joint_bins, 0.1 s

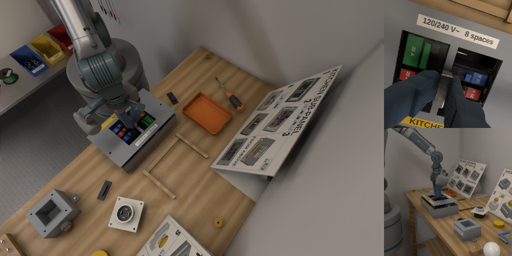R joints 22 8 124 -1 48 157, 404 -151 106, 0 -1 -100, 4 -100 1, 13. Torso joints 103. Base. Camera 781 -261 713, -30 34 -89, 76 65 -1

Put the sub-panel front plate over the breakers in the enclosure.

129 129 128 129 128 128 0 128 128 128 128
